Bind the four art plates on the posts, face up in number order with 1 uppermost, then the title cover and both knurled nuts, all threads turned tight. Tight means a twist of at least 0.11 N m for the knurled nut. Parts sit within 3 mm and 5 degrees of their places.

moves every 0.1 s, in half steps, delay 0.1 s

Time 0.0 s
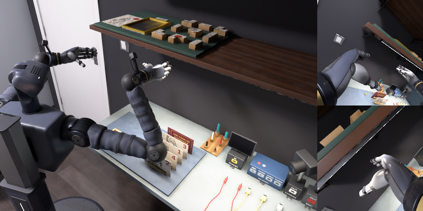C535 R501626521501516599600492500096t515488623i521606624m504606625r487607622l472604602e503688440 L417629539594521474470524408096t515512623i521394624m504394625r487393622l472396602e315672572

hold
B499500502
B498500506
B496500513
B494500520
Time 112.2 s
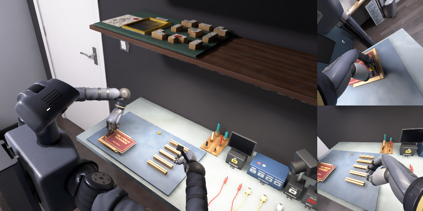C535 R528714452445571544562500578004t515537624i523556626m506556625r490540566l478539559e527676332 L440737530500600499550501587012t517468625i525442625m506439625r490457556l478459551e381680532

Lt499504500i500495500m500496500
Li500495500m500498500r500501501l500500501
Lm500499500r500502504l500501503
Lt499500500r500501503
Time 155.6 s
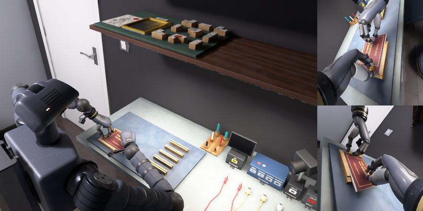C535 R459737505486584553478445581003t515538624i523556626m506556625r490540566l478539559e520715395 L430738518499600500400499507010t516466624i524441625m506441625r490458556l478458551e330669520

L503500500499572499500
L503500500500582500500
L501500499500594500500t499481493e565500533
Rt500491503 L501500499499600501500
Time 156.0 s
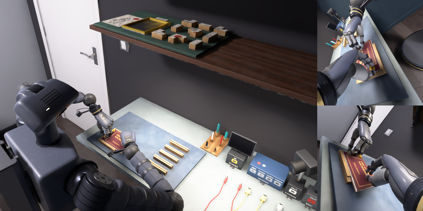C535 R459738505486584553478445581004t515537623i523556626m506556625r490540566l478539559e519715395 L430738518500600501420500561010t517466624i523440625m506441625r489457556l478458551e336670524

L501500499499604501500
Rt500492503 L501502499500608500500
L501500499501608501500e597504524
L501500499501606501500t497481493
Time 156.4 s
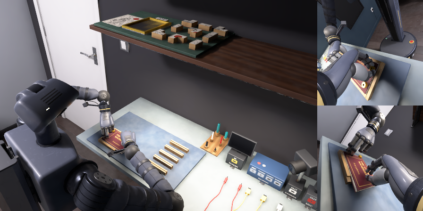C535 R459737505486584553478445581003t515538624i523556626m506556625r490540566l478539559e519715395 L430738518501600500485500599010t517466624i523440625m506441625r489457556l478458551e353671530

L501500499500606503500e594486513
L500500497500608503500
L501500499503608503500e579488502
L501500499503598503500
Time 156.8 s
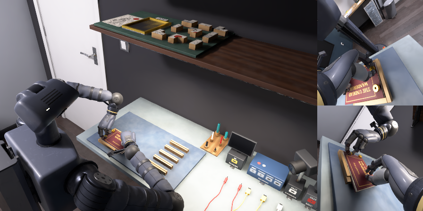C535 R459737505486584553478445581003t515538624i523556626m506556625r490540566l478539559e520715395 L430738518501600499560500580010t516466624i523440625m506441625r489457556l478458551e372669533

L500500500501584501500t498482494i499507498m500510495
L499500499501558501500t499492498i500503499m500505498
L500500500501528501500t500501500i500499500m500499500
L500500500501490501500t500502500i500498500m500498500e501492501
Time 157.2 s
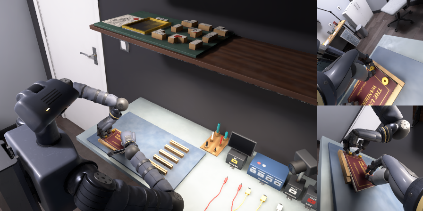C535 R459737505486584553478445581003t515538624i523556626m506556625r490540566l478539559e519715395 L431738518500600499592500540011t517467624i524440625m506441625r489457556l478458551e381668533

L500500500501452501500t500503500i499497500m500497500
L499500501501424501500t500503500i500497500m500496500
L499500501500408500500m500497500
L499502501500400500500t500502500m500497500r500501501l500500501e438506500
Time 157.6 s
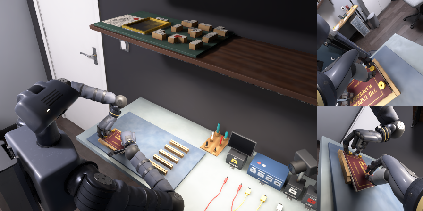C535 R459737504486584553478445581003t515538624i523556626m506556625r490540566l478539559e520715395 L431738518500600500569500572018t517470624i523436625m506437625r489457556l478458551e378669533

L499502501500398500500t499501500m500498500r500502504l501502503
L499500501500398500500t499501500i500499500r500501503l501503504
Rt499491502 L499500501499398499500r500501506l500501504e410500485
L499500501500398497500t499501500l500500503
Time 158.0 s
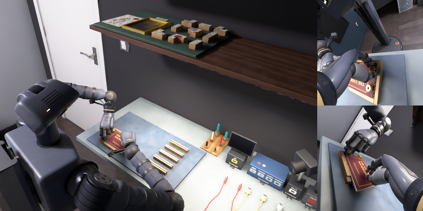C535 R459737505486584553478445581003t515538624i523556626m506556625r490540566l478539559e520715395 L431738518499600500499500600021t516471624i524435625m506435625r490458559l478460554e363670532

L500500500501398499500l500500503
L499502499500398500500r500500502
L500500500500398500500r500500502e418490468
L500500500501408499500r500500502l501500501
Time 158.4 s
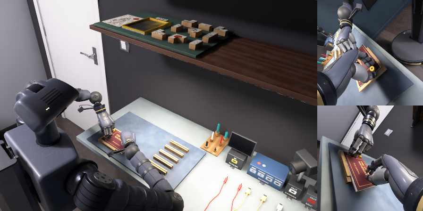C535 R459737505486584553478445581003t515538624i523556626m506556625r490540566l478539559e519715395 L430738518499600500429499571022t515472624i524435625m506435625r490459564l478460558e343670527

L500500500500420497500l501500501
L500502500499426499500r500501501l501500501
L501500499500428500500r500501501
Rt500490502 L501500499500432500500
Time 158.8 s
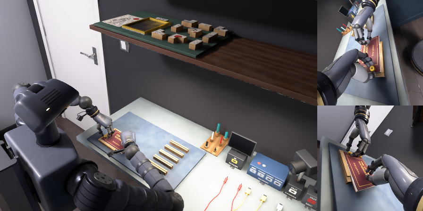C535 R459737505486584553478445581003t515538624i523556626m506556625r490540566l478539559e520715395 L430738518500600500402500518022t515472624i524435625m506435625r490459565l479461559e332668521

L500500500500434500500
L500500500500432500500
L501502501500428500500
L503500503500424500500
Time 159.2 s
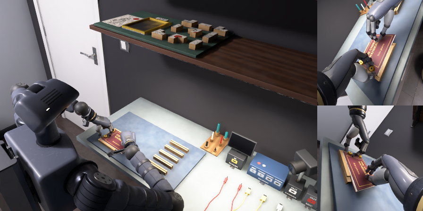C535 R459737505486584553478445581003t515538624i523556626m506556625r490540566l478539559e520715395 L430738518499600500405500468022t515472624i524435625m506435625r490460566l479461559e329669520

L503500503500414500500
L503500503500406500500e575510539
L501500501500400500500
L501500501500398500500
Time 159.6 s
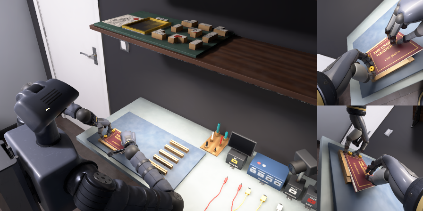C535 R459737505486584553478445581003t515538624i523556626m506556625r490540566l478539559e519715395 L430738518500600500444500417022t515472624i524435625m506435625r490460566l479461559e340672525

Rt499491501 L500502500501408501500
L501502501500424503500t500497500i500502500m500503500e589518519
L500502500500456503500t500495500i500504500m500505500
L500500500500488503500
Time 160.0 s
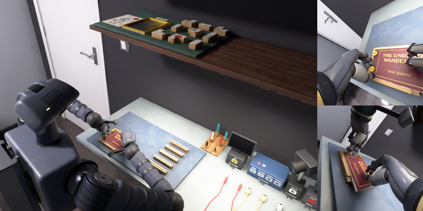C535 R459738505486584553478445581003t515538623i523556626m506556625r490540566l478539559e519715395 L431738518501600500503500400020t515471624i524436625m506436625r490460566l479461559e360676531

L500500500499502501500t500496500i500504500m500505500
Rt499491503 Lt499501500i500504500m500505500
Lm501500500
Li500504500
L500502500t500495499i499500500m500503499
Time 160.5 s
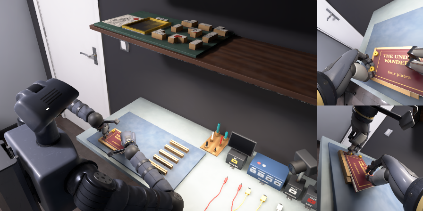C535 R459737505486584553478445581003t515538624i523556626m506556625r490540566l478539559e519715395 L431738518500600500503500400014t515470625i524441625m506440626r490460566l479461559e362676532

Rt500491502 Lt501487496i499504498m499507497r500500498l500500499
Lt501483495i498506497m499509496r500500497l500500497
Ll501500497
L500500500500514500500t501486496m500508497r500500497
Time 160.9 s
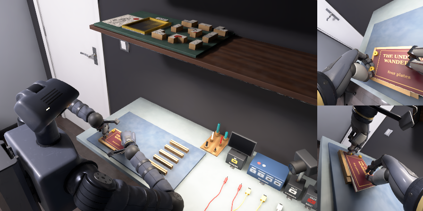C535 R459737505486584553478445581003t515538624i523556626m506556625r490540566l478539559e519715395 L431738518500600500503500400011t515467624i523441625m506441625r490460564l478460557e362677532

L499500501500544500500r500500497l501499498
L499500501500572500500i499507498l500500498
L499500501500592500500t500485495r500500497l500500498
L500500500500602500500t499483494i499508497m500509496l500500498
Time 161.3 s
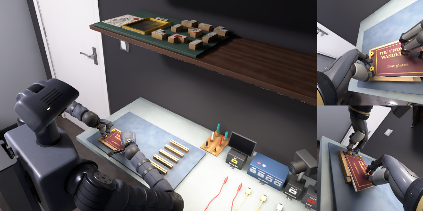C535 R459737505486584553478445581003t515538624i523556626m506556625r490540566l478539559e519715395 L430738518499600500465499406011t516467624i523441625m506442625r490460561l479460555e353675530

Rt499491502 L500500500500602497500t499481493i499509497m500510496r500499497l500499498
Re499504499 L500500500499596499500t500480493m500510495l500499498e425474463
L499500501499584499500t500480493m499511495r500499498
L501502501499574499500r500499499l500499499
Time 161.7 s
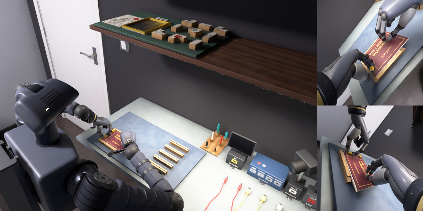C535 R459737504486584553478445581003t515538624i523556626m506556625r490540566l478539559e519715395 L430738518499600500412499453010t516466624i524442625m507441626r490459558l478459552e333670522

L501502501499570499500
L500500503500568497500
L500500503501566499500r500499499
L501500501500566500500t499483494i498507497m500510495l500500499
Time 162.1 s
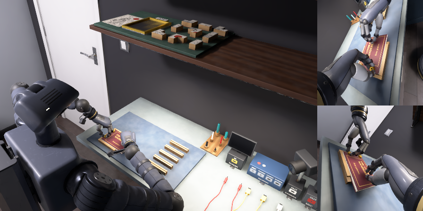C535 R459737505486584553478445581003t515538624i523556626m506556625r490540566l478539559e519715395 L430738518500600500400500503009t516466624i524442625m505441625r490459557l478458551e330668520

L503502503500572500500t499481493i498509497m500511495r500499499
L501500501500578500500r499499499e544492527
L501500501500584500500
L501502501500594500500t498481493
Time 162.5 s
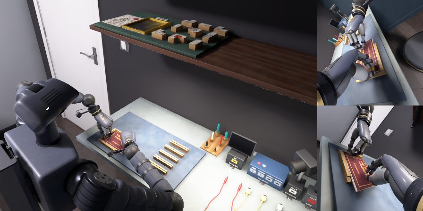C535 R459737505486584553478445581003t515538624i523556626m506556625r490540566l478539559e519715395 L430738518500600500416500554009t516466624i524442625m506441626r490457556l478458551e335668523

L503502500500604500500e582500535
Rt500490502 L503500500500608500500
L503500500501608501500
L501500499500608503500e596500520
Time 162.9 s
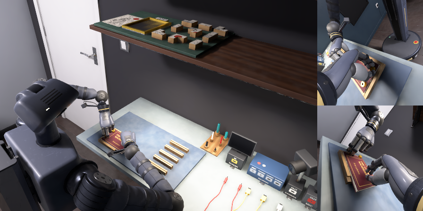C535 R459737505486584553478445581003t515538624i523556626m506556625r490540566l478539559e519715395 L430738518501600500476500597009t516466624i524442625m506442625r489457556l478458550e352668530

L501500499500608503500
Rt500491502 L501502499501608501500e590492509
L500502500501604501500
L499500501503592503500t496481493m500509496
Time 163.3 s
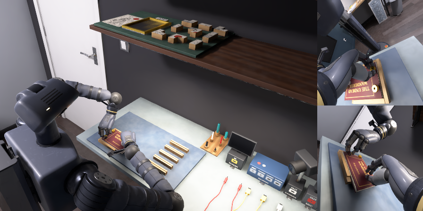C535 R459737505486584553478445581003t515538624i523556626m506556625r490540566l478539559e519715395 L431738518501600500553500585009t517466624i524441625m506444625r489457556l478458550e371667533

L499500501501568501500
L499500501501534501500
hold
Rt499491502
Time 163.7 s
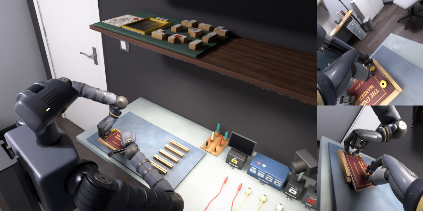C535 R459737505486584553478445581003t516538624i523556626m506556625r490540566l478539559e519715395 L431738518500600500582500558009t517466624i524440626m505444625r489457556l478458550e380667533

hold
Lt495481493i497512496m500507496
hold
L497500503500502500500t496488496i499507497m500504497
Rt498490502 L497500503500506500500t499498500i500501500m500501500e503494500
Lt500501500i501499500m500499500e504492498
L499502501500500500500t500502500i500498500m500497500
